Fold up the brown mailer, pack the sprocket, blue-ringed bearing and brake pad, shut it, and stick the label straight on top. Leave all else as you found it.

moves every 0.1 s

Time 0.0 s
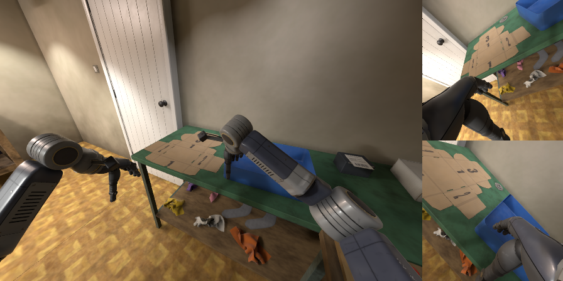C528 R516594364500600500518500598096t515488623i521606624m504606625r487607622l472604602e572577300 L423597340500600500481500402096t515512623i521394624m504394625r487393622l472396602e382595266 E512527

R501499499 L501499499
Lm500502500
Li498500500m500519499r500511501l500502501
Li496500500m500544485r500542494l502524507
Li495500500m501554462r502563467l506554496
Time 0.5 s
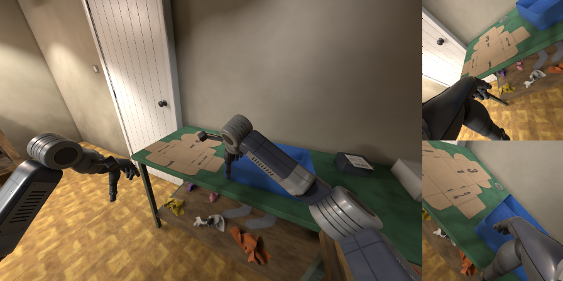C528 R516594364500600500518500598096t515488623i521606624m504606625r487607622l472604602e572577300 L423597340500600500481500402085t515512623i518395624m504430616r487425619l473412608e382595267 E512527

Lm502539457r503549448l507560468
Li498500500m502516470l505537455
Lm501504488l501510466
Lm500501494
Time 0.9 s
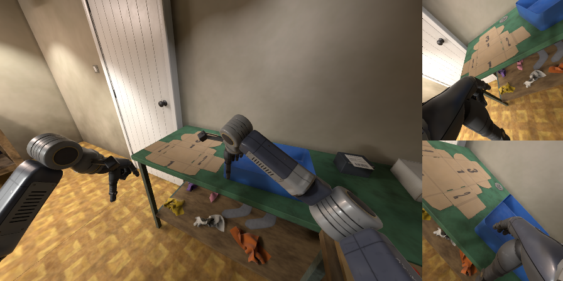C528 R516594364500600500518500598096t515488623i521606624m504606625r487607622l472604602e572577300 L423597340500600500481500402072t515512623i515395624m506456578r490460571l479462564e382595267 E512527

Lm500500496r500500498l500498495
Rm500498500 Lr500499496l501499497
Ri498500500m500481499r500489501l500498501
Ri496500500m500456485r500458494l502476507 Lr500500498l500500499
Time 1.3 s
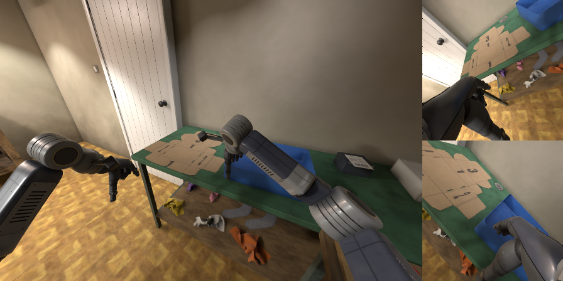C528 R516594364500600500518500598096t515488623i520606624m504593625r487598623l472602604e572577300 L423597340500600500481500402072t515512623i515394624m506456575r490460567l479461560e382595267 E512527

Ri495500500m502446462r502437467l506446496 Lr500500499
Rm502461457r503451448l507440468
Ri498500500m502484470l505463455
Rl501490466
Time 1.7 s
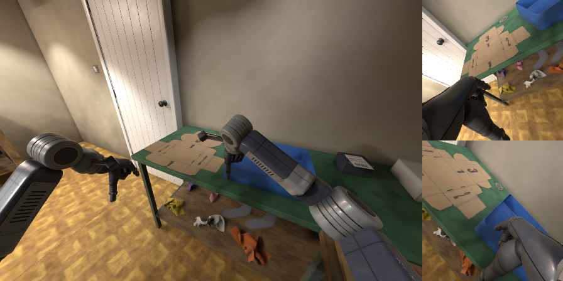C528 R516594364500600500518500598072t515488623i516605624m506544579r490539572l479537569e572577300 L423597340500600500481500402072t515512623i515394624m506456575r490460566l479461560e382595267 E512527

Rm500499494
Rm500500496r500500498l500502495
Rm500500497r500501496l501501497 B501502500
Rr500501496 B503506498
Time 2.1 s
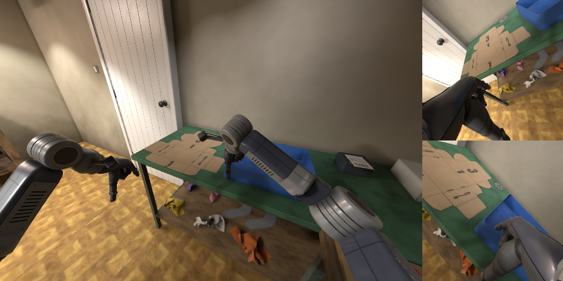C528 R516594364500600500518500598072t515488623i515606624m506544575r490540568l479539560e572577300 L423596340500600500481500402072t515512623i515394624m506456575r490460566l479461560e382595267 E512527

R500500499r500500498l500500499 B506512496
Rr500500499 B510519495
B513525494
B516531492
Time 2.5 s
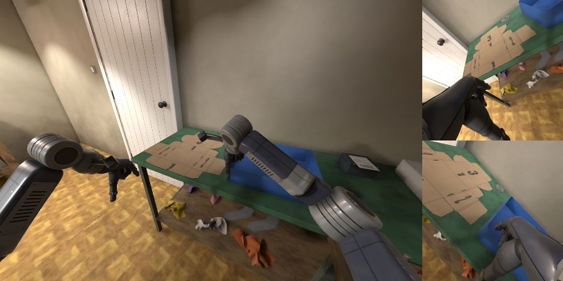C528 R516594364500600500518500598072t515488623i515606624m506544574r490540566l479539560e573577299 L423597340500600500481500402072t515512623i515394624m506456575r490460566l479461560e383595265 E512527

B519536490
B522541488
B524545487
B526550487
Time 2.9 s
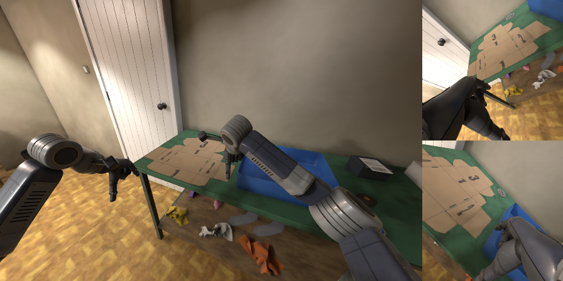C528 R516594364500600500518500598072t515488623i515606624m506544574r490540566l479539560e573577299 L423597340500600500481500402072t515512623i515394624m506456575r490460566l479461560e384595264 E512527

B527553486
B529556485
B531559484
B532561483
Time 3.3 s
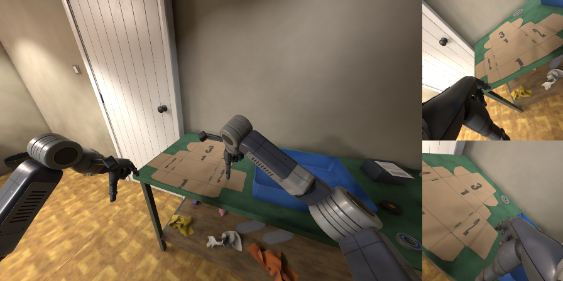C528 R516594364500600500518500598072t515488623i515606624m506544574r490540566l479539560e574577299 L423597340500600500481500402072t515512623i515394624m506456575r490460566l479461560e385595264 E512527

B533562482
B534563483
B534563483
B533563483
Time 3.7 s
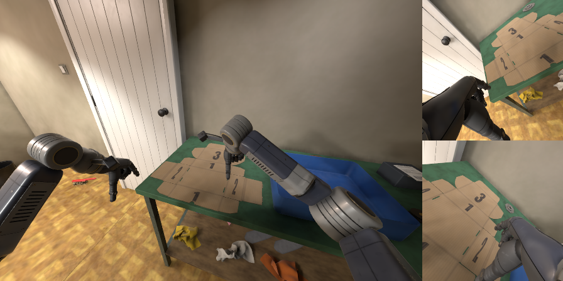C528 R516594364500600500518500598072t515488623i515606624m506544574r490540566l479539560e574577298 L423597340500600500481500402072t515512623i515394624m506456575r490460566l479461560e385595263 E512527

B532562483
B531560483
B530557484
B529555485
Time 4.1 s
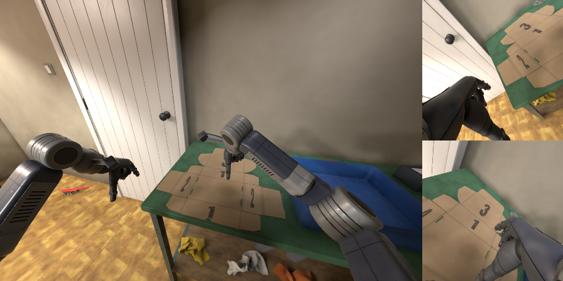C528 R517594364500600500518500598072t515488623i515606624m506544574r490540566l479539560e574577298 L423597340500600500481500402072t515512623i515394624m506456575r490460566l479461560e385595264 E512527

B528552486
B525548487
B523543488
B520538489
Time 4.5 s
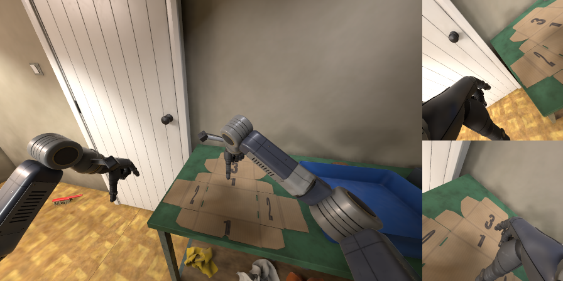C528 R517594364500600500518500598072t515488623i515606624m506544574r490540566l479539560e574577298 L423597340500600500481500402072t515512623i515394624m506456575r490460566l479461560e385595264 E512527

B517533491
B514528493
B512523494
B508516495
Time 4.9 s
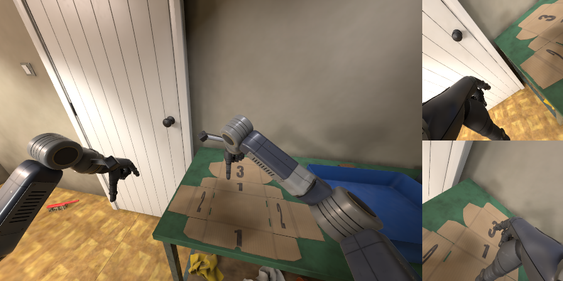C528 R517594363500600500518500598072t515488623i515606624m506544574r490540566l479539560e573577299 L423597340500600500481500402072t515512623i515394624m506456575r490460566l479461560e384595265 E512527

B505510497
hold
hold
hold
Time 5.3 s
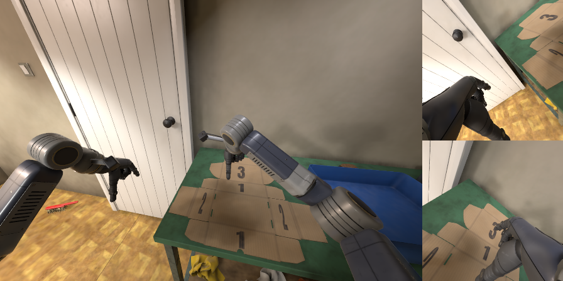C528 R517594364500600500518500598072t515488623i515606624m506544574r490540566l479539560e572577300 L423596340500600500481500402072t515512623i515394624m506456575r490460566l479461560e382595267 E512527

hold
hold
hold
Re506488499
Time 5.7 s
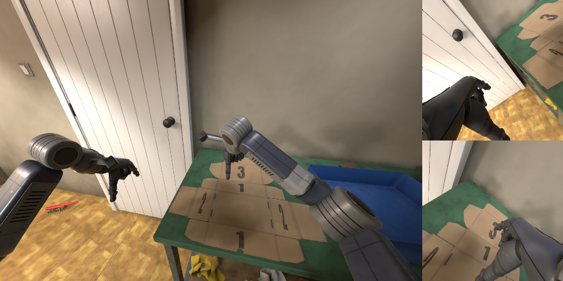C528 R516594364500600500518500598072t515488623i515606624m506544574r490540566l479539560e572577300 L423597340500600500481500402072t515512623i515394624m506456575r490460566l479461560e382595266 E512527

Re512475497 Le500499501
Re512470496
Re510470495
Re507467494
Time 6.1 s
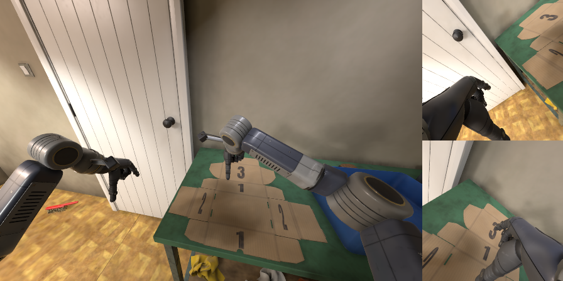C528 R516594364500600500518500598072t515488623i515606624m506544574r490540566l479539560e577565298 L423597340500600500481500402072t515512623i515394624m506456575r490460566l479461560e382595266 E512527

Re505468493
Re503469492
Re500470492
hold
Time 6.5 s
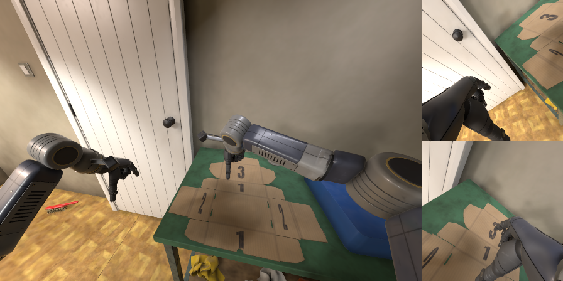C528 R516594364500600500519500598072t515488623i515606624m506544574r490540566l479539560e578551295 L423596340500600500481500402072t515512623i515394624m506456575r490460566l479461560e382595267 E512527

hold
L501499499
hold
hold
R505503498500497500500t500505501i500496501e507500497 L506502501500503500500t500495501i500504501
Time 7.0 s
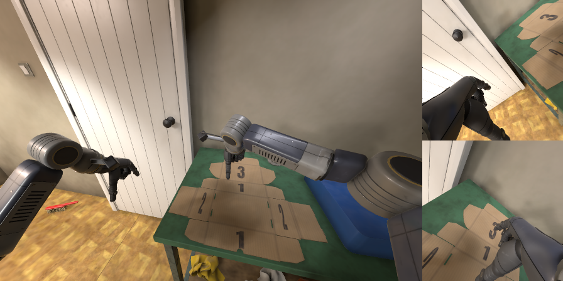C528 R516594364500600500518500598072t515488623i515605624m506544574r490540566l479539560e578550295 L423597340500600500481500402072t515512623i515395624m506456575r490460566l479461560e382595267 E512527

R511507498501492500500t500512502i500489502e516504495 L512506505501508500500t500488502i500511502
R520513498501487501500t500513501i500487501e528511491 L522512510501513499500t500487501i500513501
R526519497501482501500t500511498i500487495e537518486 L530517514501518499500t500489498i500513495
R529522496501478501500t500510492i500489489e539522483 L534520516501521499500t500490492i500511489
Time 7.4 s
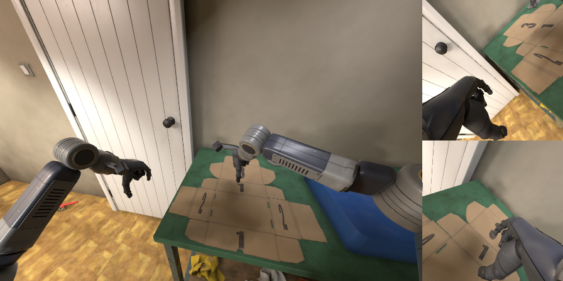C528 R525601363500600501495499600047t515504623i515587622m506544574r490540566l479539560e589554291 L433603345501600500459501409047t515496623i515413622m506456575r490460566l479461560e385599271 E512527

R530522496502477502500t500511485i500488483e537524481 L534521517501522498500t500488485i501512483
R531522496502477502500t501510485i500496492 L534521517502523498500t501490485i500504492
R531523496502477501500t500505491i500497493 L535522517502523498500t500496491i500503493
R531523497502477501500t499502498i500499500 L535522517501522499500t499498498i499501500
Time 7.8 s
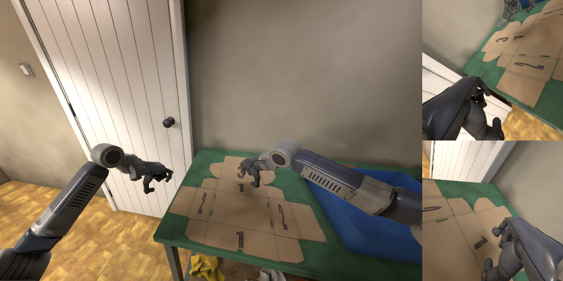C528 R538611362497600503461496592031t516515608i516579609m506544574r490540566l479539560e605566282 L448613354504600501431504428031t516485608i516421609m506456575r490460566l479461560e391604280 E512527

R531523497502477501500t500506499i501493498m500500498r500500498l500500498 L535521517501522499500t500494499i501507498m500500497r500500498l500500498
R531523497501477501500t500502499i500498499m500500499r500500499l500500499 L535520518502522498500t500498499i500502499m500500499r500500499l500500499
R531522497501477501500t501506499i501495498m500500498r500500498l500500498 L535520517502523498500t501494499i501505498m500500498r500500498l500500498
R530522496502476500500t500498499i500503499m500500501r500500501l500500501e503526492 L534519517502523498500t500502499i500497499m500500501r500500501l500500501
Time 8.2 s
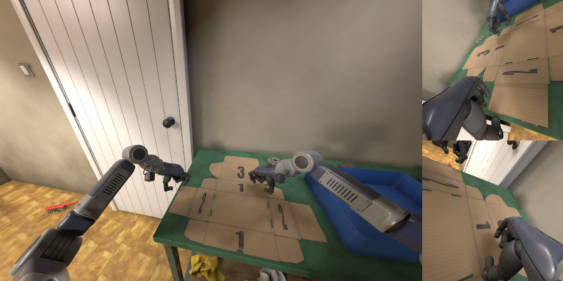C528 R552621362493600503433493574024t516520607i516574608m506544573r490540565l478539558e611580275 L464622362507600501410506456024t516480607i516426608m506456573r490460565l478461558e400606291 E512527

R530522496502476500500e499521496 L534519518502522499500
R531522497502477500500e495519501 L534519518502522499500
R530522497502477501500e491516507 L534520517502522498500t500502500m500500501
R529523497502477501500t500499500e488511511 L533521517502522498500
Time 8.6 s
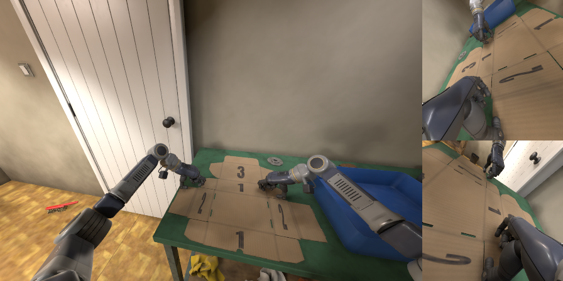C528 R565631361490599503412490546028t516517607i516578607m506544574r490540566l478539559e609589274 L479631370510600500401509489029t516484607i516422607m506456574r490460566l478461559e413603303 E512527

R527521497502479500500 L530521516502520499500
R522523498501484499500 L524523512501515499500
R517525501499490500500t499493501 L517527510499510499500
R512525503498495500500t499488502 L511527507499505499500
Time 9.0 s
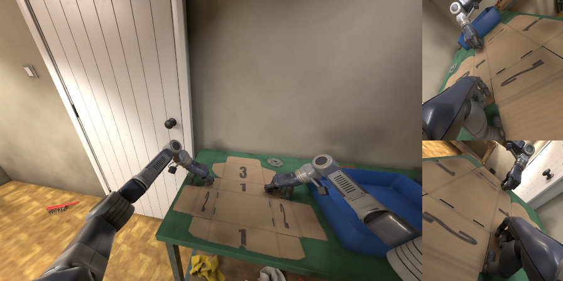C527 R572633363490599504404489526018t517528604i516578607m506544574r490540566l478539559e606589283 L488632378509600500401509509029t518484607i516422607m506456574r490460566l478461559e427598316 E512527

Rt498483503 L507526504t497500500
R509524503499500500500t498480503
Rt497477503
Rt497475503 L504524503t497501501
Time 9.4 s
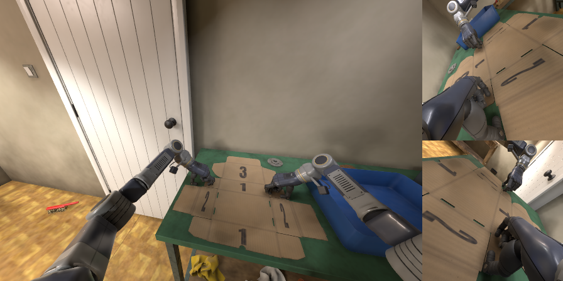C527 R572632363491599505404490525019t517527606i516578607m506544574r490540566l478539559e606589284 L488632378508600502401508509029t517483606i516422607m506456574r490460566l478461559e428597317 E512527

Rt497472502
R508522503t499473500e499503499 L504519503e500504497
R508515502t501475499e499496498 L504512503t496501501e500497497
R508505501t502478498e499491498 L504501503t495501501e501490497
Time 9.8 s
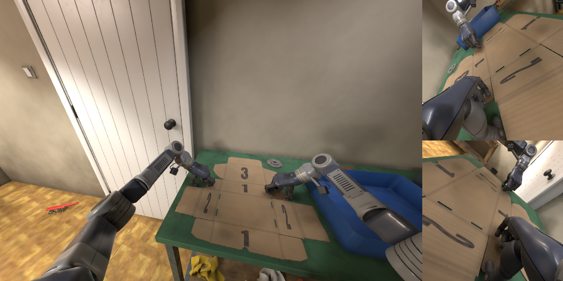C527 R572634362492600504404491525035t513510609i516578607m506544574r490540566l478539559e605589282 L488635377508600500401508509029t517484607i516422607m506456574r490460566l478461559e428598315 E512527

R507494500t503483497e500486498 L503489501e500484498
R504484498t504490496e500481499 L500478499e499480499
R499475496t503502497e500478500 L498471497t502500499e499477500
R498473496t501513498e499477500 L497473496e500477500
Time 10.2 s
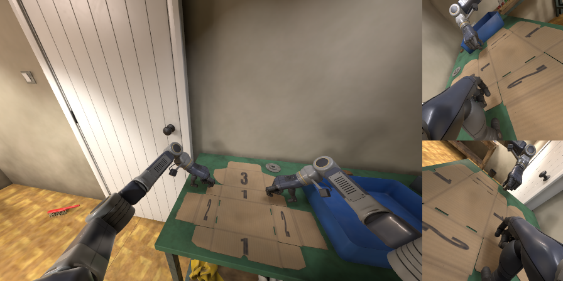C528 R572636360490599503404490526043t516503609i516578607m506544574r490540566l478539559e604591279 L488636375510599499401510509030t514484607i516422607m506456574r490460566l478461559e426600312 E512527

R499479498t500514498e497479502 L498479497e502478500
R499487500t500510498e496482503 L500488499t501500500e503481500
R499495500 L500496500e503490501
hold
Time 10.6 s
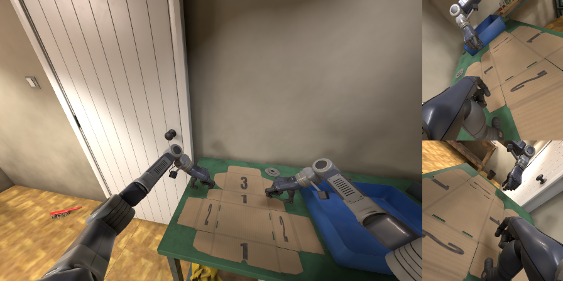C528 R572639360490599503404489526030t516516607i516578607m506544574r490540566l478539559e604590279 L488639375511599499401511509030t516484607i516422607m506456574r490460566l478461559e426599312 E512527

hold
L500498499500500500500
hold
E498503
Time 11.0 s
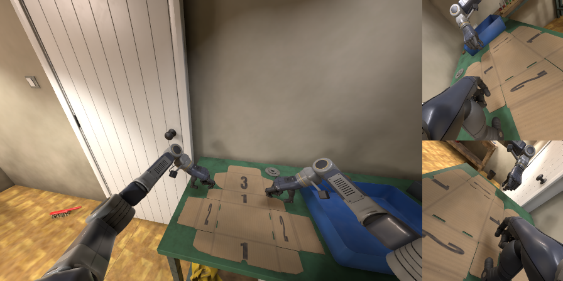C528 R572638360490599503404489526030t516516607i516578607m506544574r490540566l478539559e604590279 L488638375511599499401511509030t516484607i516422607m506456574r490460566l478461559e426599312 E512527

E489521
E476548
E463574
E459582
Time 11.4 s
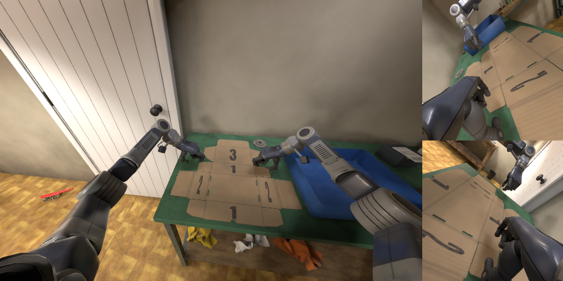C540 R558633368490599502402489515030t516516607i516578607m506544574r490540566l478539559e598585291 L472633374511599500401511498030t516484607i516422607m506456574r490460566l478461559e418594304 E505539

E466567
hold
hold
hold
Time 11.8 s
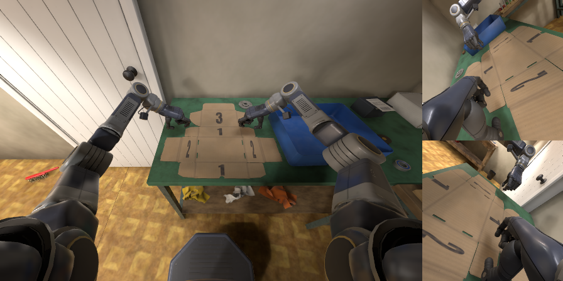C550 R544629374489599501401489506030t516516607i516578607m506544574r490540566l478539559e592581301 L458629372510599501401511489030t516484607i516422607m506456574r490460566l478461559e411590298 E500550

hold
hold
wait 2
R507503499 L507503500
R513508500 L515507501500501500500
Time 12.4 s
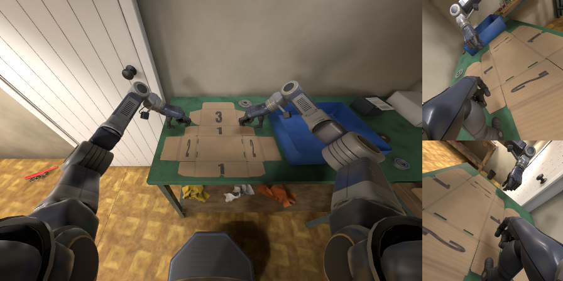C550 R546630374490599501401489506030t516516607i516578607m506544574r490540566l478539559e592581301 L460630372511599501401511489030t516484607i516422607m506456574r490460566l478461559e411590298 E500550

R516517500500501500500 L520516502
R514525500 L521524503
R508527500 L515527502
R500524499 L507524500
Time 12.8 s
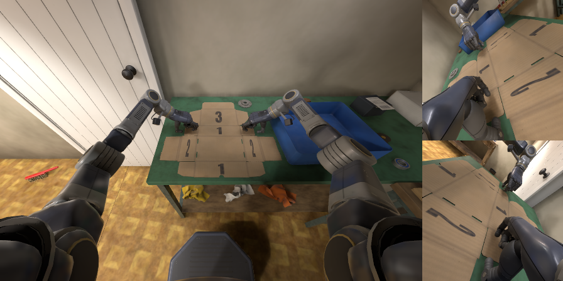C550 R550640375489599501401489507030t516516607i516578607m506544574r490540566l478539559e590585301 L467640374510599501401510490030t516484607i516422607m506456574r490460566l478461559e417593300 E500550

R497516498 L502517498
R498508498 L500509499
L500507499
R499507499
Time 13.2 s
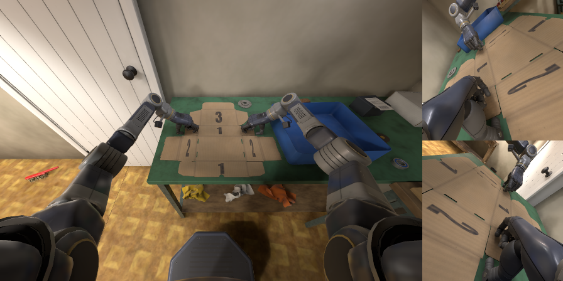C550 R550642376490599502401490507029t515516607i516578607m506544574r490540566l478539559e588586302 L467642375510599502401510490029t516484607i516422607m506456574r490460566l478461559e419594301 E500550

hold
hold
R496503499 L503504499
R493501500 L506501499
R493500500 L507500499t501500500
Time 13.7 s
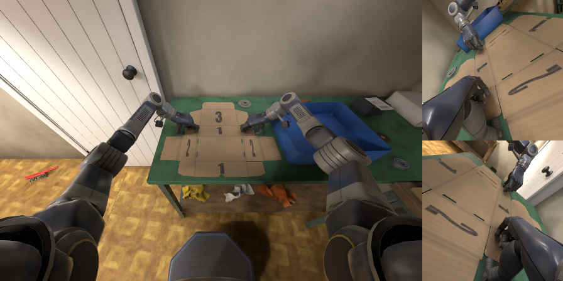C550 R549642376490600501401490507030t516516607i516578607m506544574r490540566l478539559e588586302 L468642375509600501401510490030t516484607i516422607m506456574r490460566l478461559e419594301 E500550

R495500498t501500500 L505500498
R496498498500500502500 L503498498500500498500
R497494498500501504500 L502495498500500496500
R497489498501502508500 L502489498501499492500
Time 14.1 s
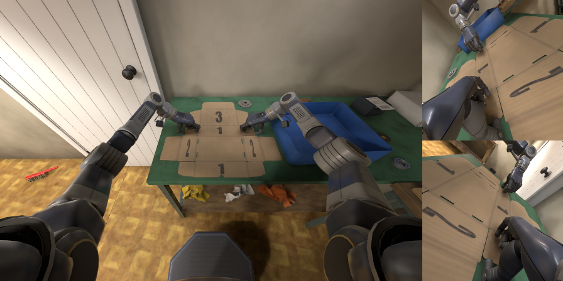C550 R548641375488599501401488508031t516515607i516578607m506544574r490540566l478539559e589587301 L469641374512599501401512490031t516485607i516422607m506456574r490460566l478461559e419595300 E500550

R497485499501503511500e505500496 L501485498501497489500
R493489498501502508500t500502499 L498489498501497492500t500498499
R488495498 L494495498
R481498499t500503499 L487498499t500497499e495495500
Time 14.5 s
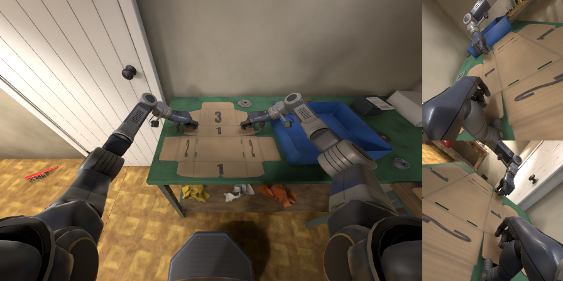C550 R546637375478598503403478510031t517514608i516578607m506544574r490540566l478539559e591587299 L468637374521598503403522486031t517485608i516422607m506456574r490460566l478461559e416597297 E500550

R475499499 L481498499t499497499
R471499498500500501500 L477498499500500499500
R470498498t500504498 L476498498
R470498498 L477498498t500497498
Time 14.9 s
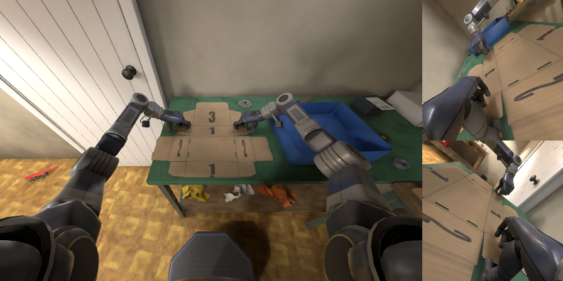C550 R537638375478598503403478511031t516515608i516578607m506544574r490540566l478539559e589589300 L458637374522598503403522486030t516485607i516422607m506456574r490460566l478461559e413595296 E500550

R472498499t499504498 L479499499
R477499498 L485499499
R483499498 L491498498
R489499498
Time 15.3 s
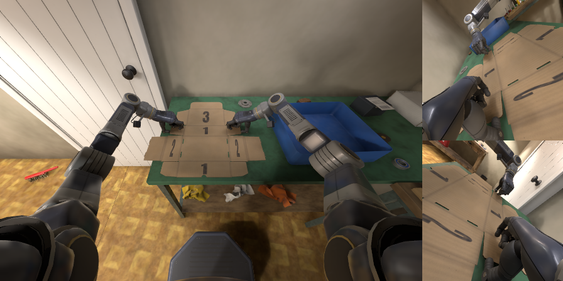C550 R529638375478598503403478511030t516516607i516578607m506544574r490540566l478539559e586590301 L450638374522598503403522486029t516484607i516422607m506456574r490460566l478461559e411594296 E500550

L502498499
hold
hold
R494488499501503508500 L506488499501498492500
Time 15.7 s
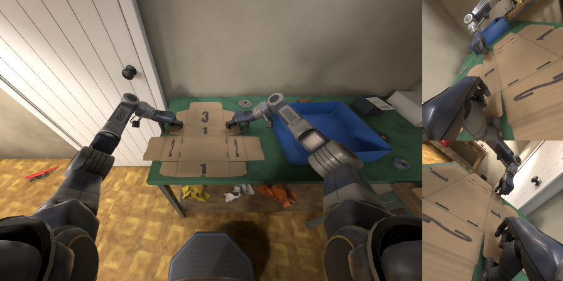C550 R529637375477597503403477511030t516516607i516578607m506544574r490540566l478539559e586590301 L449637374523597503404523486030t516484607i516422607m506456574r490460566l478461559e411594296 E500550

R493478500502505516500e507509491 L508478499503494484500
R490475499503506519500e507513489 L511475499503493481500
R486477499504506519500e505516488 L514477499503493481500
R483482500504507518500t501501499e501520488 L517481500504493482500
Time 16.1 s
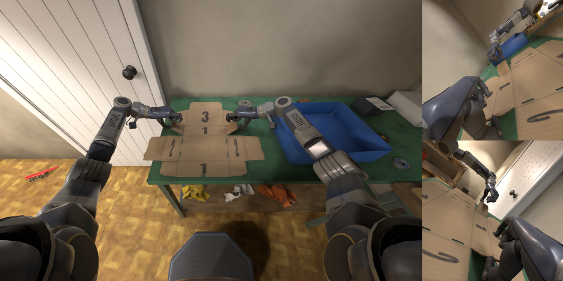C550 R524626376453587510414451518027t515519606i516578607m506544574r490540566l478539559e590595297 L454626375547587512415548478027t515482606i516422607m506456574r490460566l478461559e409599292 E500550

R481486500504507516500 L519486500504493484500
R477492500502508510500t501498500 L523493501503492490500t501501500e503518487
R473498501500511503500 L527499502501490497500
R469505503497514494500t500496501 L530505503497486505500t500504501
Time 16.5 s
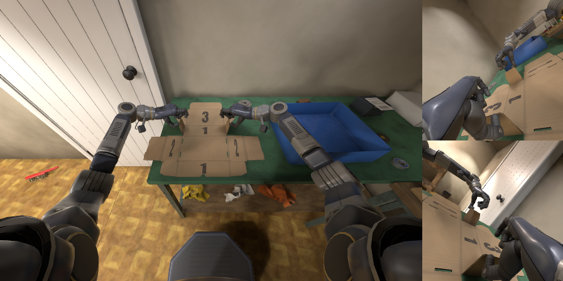C550 R514623378447583519423444529027t516519606i516578607m506544574r490540566l478539559e590602292 L464623377552583521424556469027t517481606i516422607m506456574r490460566l478461559e410607286 E500550

R468511504495517488500t500494501 L531510504494483511500t499506501
R471507503495517488500e506477512 L528507503494483512500t499503501
R476507501494516490500t500498500 L525508501494484511500t499502500
R480510501495515492500t500498500 L521510501495485509500
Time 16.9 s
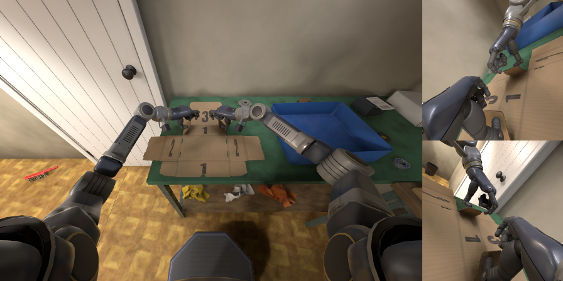C550 R503627379468592522424461552030t516515607i516578607m506544574r490540566l478539559e592593296 L475627378531592523426539445030t515485607i516422607m506456574r490460566l478461559e410609284 E500550

R482513501496515494500 L517513502496485506500
R487515501497514497500 L513515502498486503500e503501500
R490515501499512499500 L510515501499489501500
R493514500500508500500t500500499 L507514500500492500500t501500500
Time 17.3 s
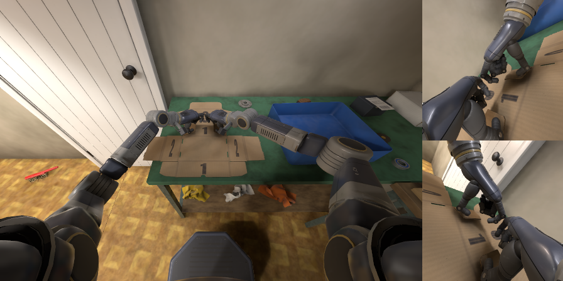C550 R498635380476594524434466567031t516515607i516578607m506544574r490540566l478539559e589585301 L480635379523594525436534431030t515485607i516422607m506456574r490460566l478461559e411609284 E500550

R495512499500505500500 L505513499
R497507499t500501499 L503507499500498500500
R498502499
hold
R500499499
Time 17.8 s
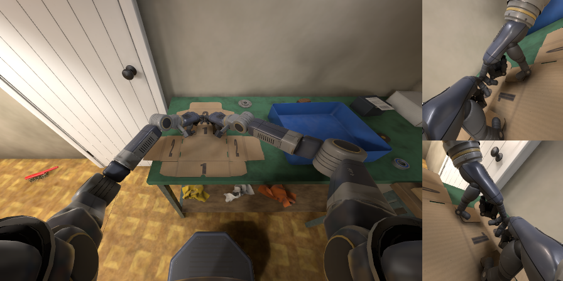C550 R497637380477594525436466569029t516516607i516577607m506544574r490540566l478539559e587587302 L480637380522594526439534429030t516485607i516423607m506456574r490460566l478461559e412611283 E500550

R501495499500497500500e501491503 L499495498500503500500
R503488498500494500500e504486503 L497488498500506500500
R507479498500491500500i500501500e506488501 L494478498500510500500t500499499i500499500
R510472496500487499500e507494498 L491472496500513501500
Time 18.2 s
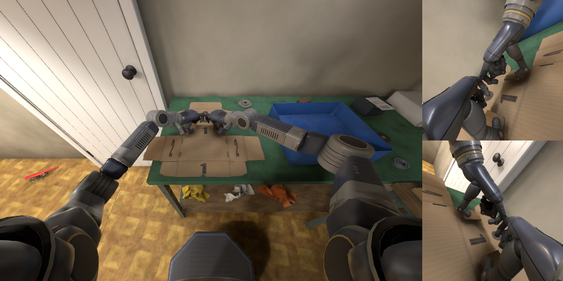C550 R499632379475594523431466563029t516516607i516578607m506544574r490540566l478539559e589583302 L479632379525594523433534434030t516484607i516422607m506456574r490460566l478461559e411608285 E500550

R512468494500484499500e507499496 L488468494500515501500
R514467490499483499500 L486468490500517501500t500501500
R518472483498484497500 L481472484499516503500t500501500
R522478477498485496500 L477478478497515505500
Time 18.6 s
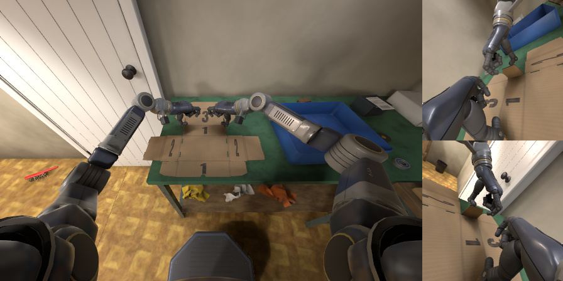C550 R505619375473595515417469546030t516516607i516578607m506544574r490540566l478539559e594581299 L473619374527595517418532452030t516484607i516422607m506456574r490460566l478461559e406601288 E500550

R525485473497485495500 L476484473497514505500
R525491470497486494500e514492491 L476491469497514506500e485489494
R522498466498488494500e516493488 L478499466497513506500
R520505464498489494500 L480504464497511506500
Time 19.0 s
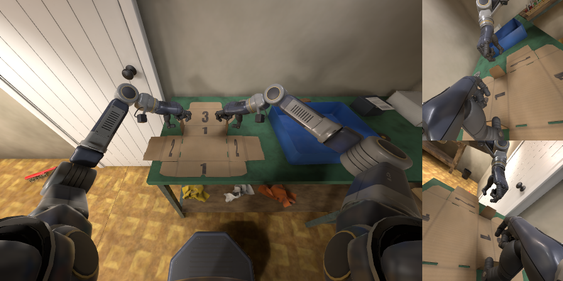C550 R516615362478597507407477528030t516516607i516578607m506544574r490540566l478539559e601579294 L462615361521597508408523469030t516484607i516422607m506456574r490460566l478461559e400597285 E500550

R519509463498489494500 L482508462498510506500
R518510462498490494500 L483510462498510505500
R517511462498491494500e515500483 L484512463498510505500
R516512463498491495500e514500482 L484513463499509505500e489507479
